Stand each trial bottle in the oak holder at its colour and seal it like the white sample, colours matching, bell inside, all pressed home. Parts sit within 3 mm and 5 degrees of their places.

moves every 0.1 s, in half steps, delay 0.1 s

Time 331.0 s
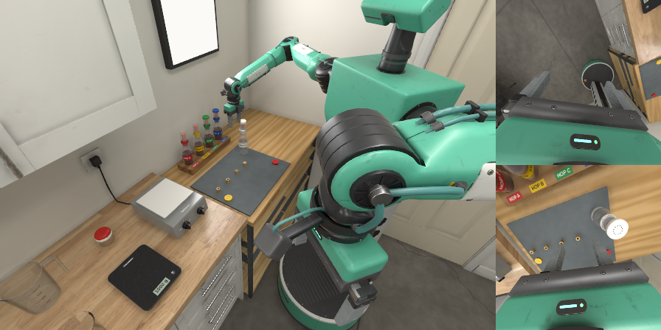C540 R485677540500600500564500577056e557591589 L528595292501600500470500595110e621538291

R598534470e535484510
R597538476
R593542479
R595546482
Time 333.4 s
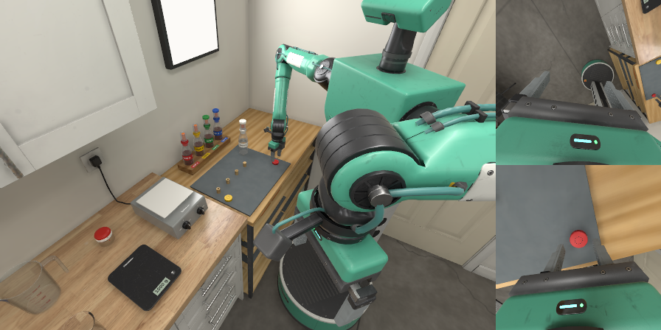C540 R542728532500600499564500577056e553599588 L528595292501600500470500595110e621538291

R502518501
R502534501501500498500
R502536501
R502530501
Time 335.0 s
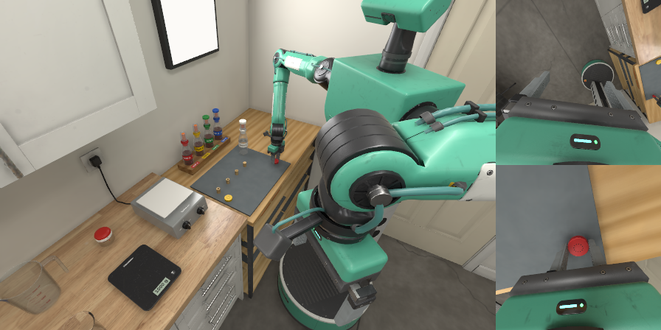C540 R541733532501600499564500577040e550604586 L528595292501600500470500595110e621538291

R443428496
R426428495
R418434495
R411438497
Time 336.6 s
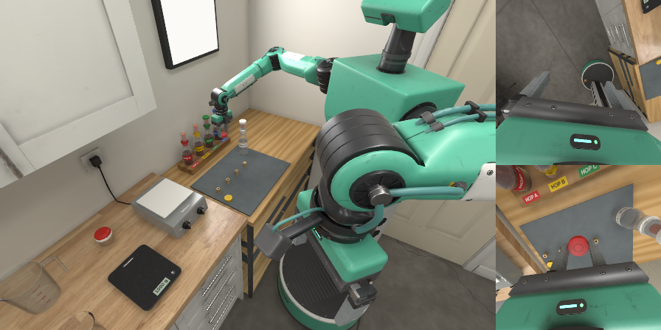C540 R462683528501600500564500577040e536601579 L528595292501600500470500595110e621538291

R406456496
R402456494
R400458494
R400462494
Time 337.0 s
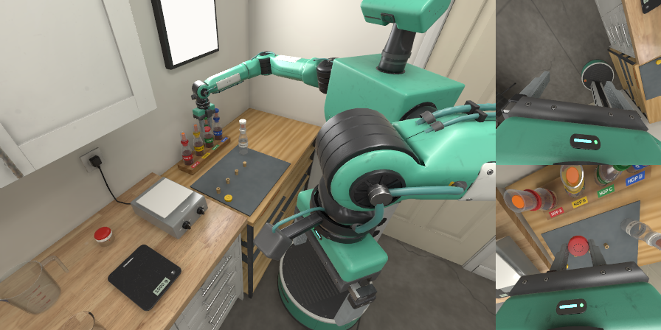C540 R443675527501600500564500577040e526604572 L528595292501600500470500595110e622538291

R400466494
R402476494e425500420
R409488497
R434504498
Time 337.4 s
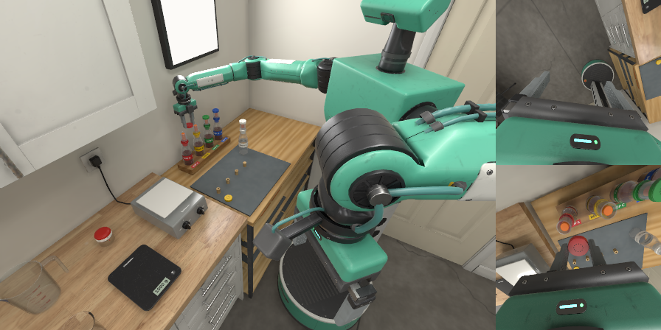C540 R421669526501600500564499577040e511605558 L528595292501600500470501595110e622538291

R465520500
R487516501
hold
hold
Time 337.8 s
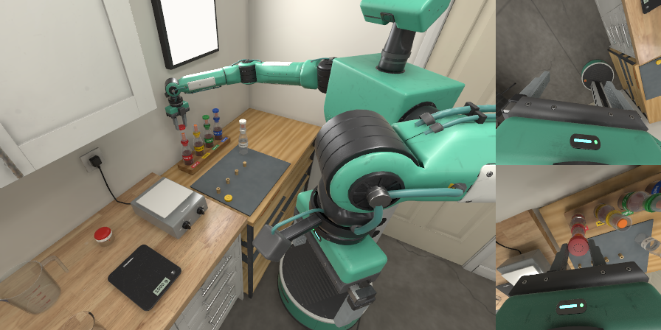C540 R413672525501600500564499577040e504606548 L528595292501600500470500595110e622538291

hold
hold
hold
hold
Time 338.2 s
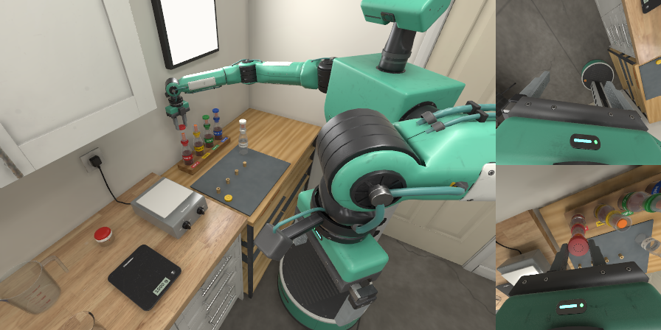C540 R413672526500600500564499577040e503606548 L528595292501600500470500595110e622538291

hold
hold
R504514499
R504530499
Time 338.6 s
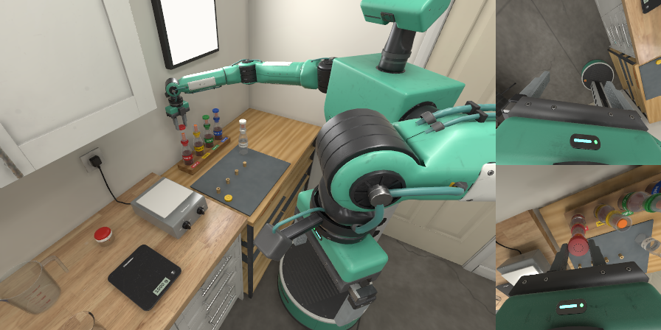C540 R413673526500600500564500577040e503607548 L528595292501600500470500595110e622538291

R504532499
R502526501
R502522501
R504518501
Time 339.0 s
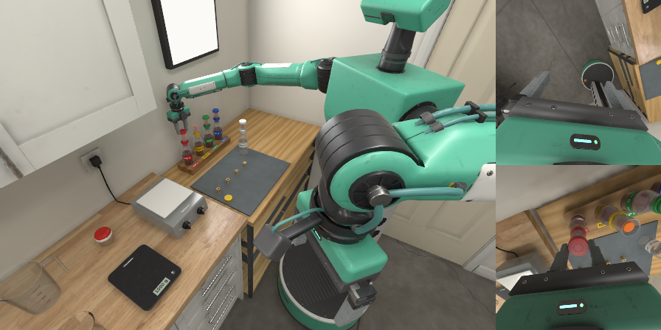C540 R413679525501600500564499577040e503609547 L528595292501600500470500595110e622538291

R504518499
R504520499
R502520501
R502518501
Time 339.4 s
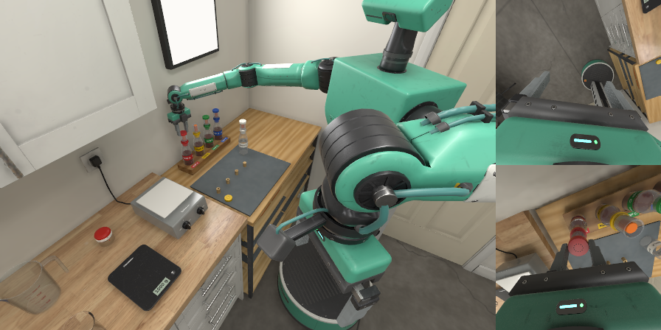C540 R413681525500600500564500577040e503610546 L529595292501600500470500595110e622538290

R502508501
R501498502
R503486503
R504478501
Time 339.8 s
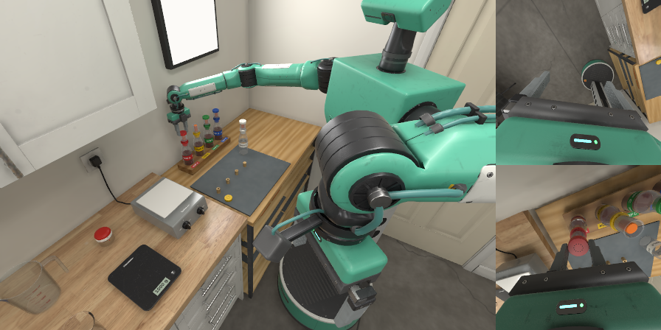C540 R413680526501600500564499577040e503610547 L527595292501600500470500595110e622538291

R504476499
hold
hold
hold
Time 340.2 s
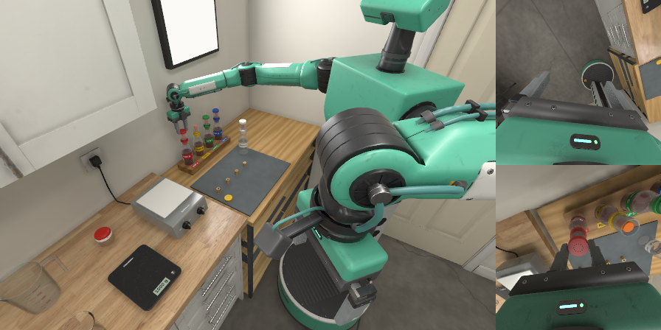C540 R413678526500600500564500577040e503609547 L528595292501600500470500595110e622538291

R502494501
hold
R504492499
hold
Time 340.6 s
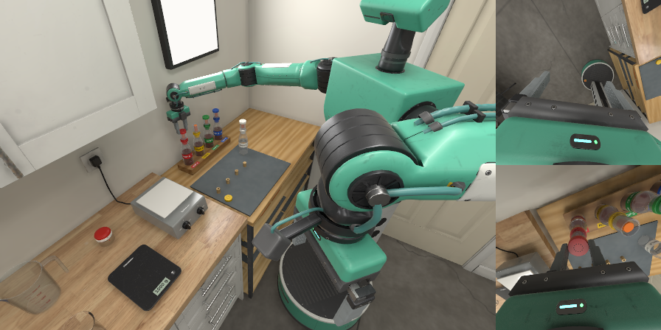C540 R413678526500600500564499577040e503609547 L528595292501600500470500595110e622538291

hold
hold
hold
R502506499
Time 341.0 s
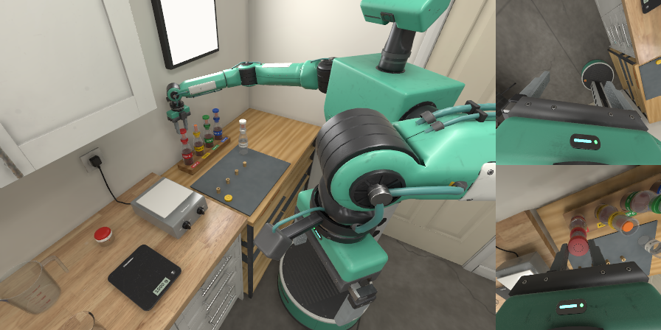C540 R413678526500600500564499577040e503609547 L528595292501600500470500595110e622538291

R502514499
R504512501
R504502501
hold
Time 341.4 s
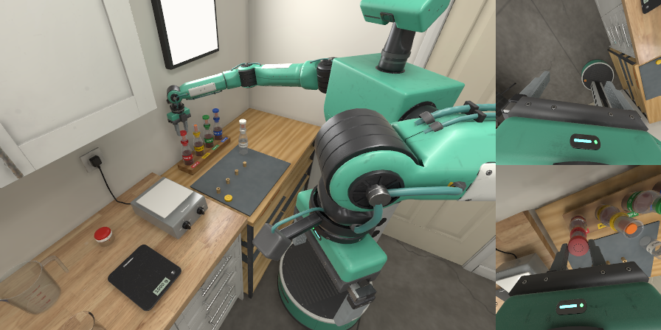C540 R413681526500600500564499577040e503610547 L528595292501600500470500595110e622538291

hold
hold
R502500499500500500516
hold
